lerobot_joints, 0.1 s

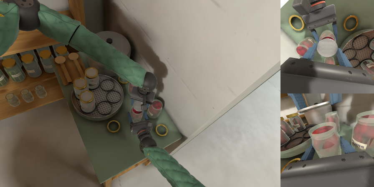R joints 73 35 -118 93 -81 -30 -23, 817 -9 881, 58 80 -17, 81 -59 0, 76. L joints 94 20 -116 88 95 -65 91, 817 -11 984, 0 0 -100, -41 91 0, 65. Torso joints 835. Base. Camera 374 -191 1811, 51 22 -83, 61 -78 16
{"right_j1.pos": 72.6, "right_j2.pos": 35.1, "right_j3.pos": -118.3, "right_j4.pos": 92.6, "right_j5.pos": -81.5, "right_j6.pos": -29.5, "right_j7.pos": -23.1, "right_grip.pos": 69, "left_j1.pos": 94.1, "left_j2.pos": 19.6, "left_j3.pos": -116.3, "left_j4.pos": 88.3, "left_j5.pos": 94.5, "left_j6.pos": -65.2, "left_j7.pos": 90.9, "left_grip.pos": 59, "t1.pos": 835.5, "forward.pos": 0.0, "left.pos": 0.0, "turn_left.pos": 0.0}

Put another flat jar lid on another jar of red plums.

{"right_j1.pos": 72.6, "right_j2.pos": 35.1, "right_j3.pos": -118.3, "right_j4.pos": 92.6, "right_j5.pos": -81.5, "right_j6.pos": -29.6, "right_j7.pos": -23.0, "right_grip.pos": 60, "left_j1.pos": 94.0, "left_j2.pos": 19.6, "left_j3.pos": -116.3, "left_j4.pos": 88.2, "left_j5.pos": 94.4, "left_j6.pos": -65.1, "left_j7.pos": 90.8, "left_grip.pos": 50, "t1.pos": 835.2, "forward.pos": 0.0, "left.pos": 0.0, "turn_left.pos": 0.0}
